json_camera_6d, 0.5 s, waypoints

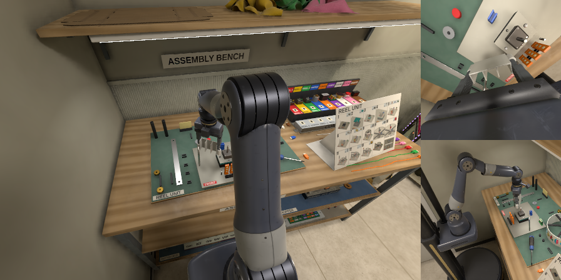R -7 16 765, 0 71 70, 93 26 -26, 82. Base. Camera 688, 0 -72 -70
{"arm": {"position": [-0.007, 0.016, 0.765], "rotation": [0.373, -0.648, 0.664, 0.928, 0.264, -0.263], "gripper": 0.082}, "base": [0.000, 0.000, 0.000]}

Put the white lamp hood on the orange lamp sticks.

{"arm": {"position": [0.100, 0.055, 0.705], "rotation": [-0.241, -0.673, 0.699, 0.970, -0.171, 0.171], "gripper": 0.071}, "base": [0.000, 0.000, 0.000]}
